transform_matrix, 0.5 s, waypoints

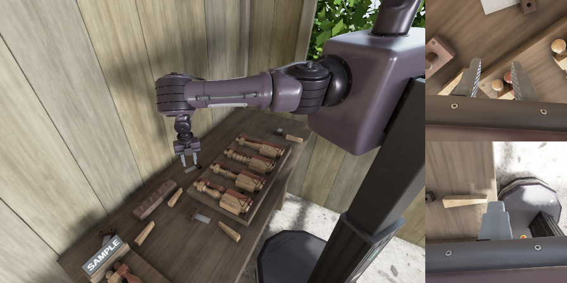R 405 -282 931, 0 0 -100, -86 -52 0, 0. L 446 427 914, 0 0 -100, -22 -98 0, 39. Base. Camera -259 608 1546, 74 -32 -59, -43 -90 -6
right matrix: 0.516 -0.857 0.001 0.405 -0.857 -0.516 0.001 -0.282 0.000 -0.001 -1.000 0.931; gripper: 0.000
left matrix: 0.975 -0.221 0.004 0.446 -0.221 -0.975 -0.004 0.427 0.005 0.003 -1.000 0.914; gripper: 0.039
base: 0.000 0.000 0.000

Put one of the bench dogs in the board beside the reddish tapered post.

right matrix: 0.515 -0.857 0.002 0.405 -0.857 -0.515 0.001 -0.281 0.000 -0.002 -1.000 0.931
left matrix: 0.910 -0.414 0.003 0.440 -0.414 -0.910 -0.001 0.551 0.003 -0.001 -1.000 0.895
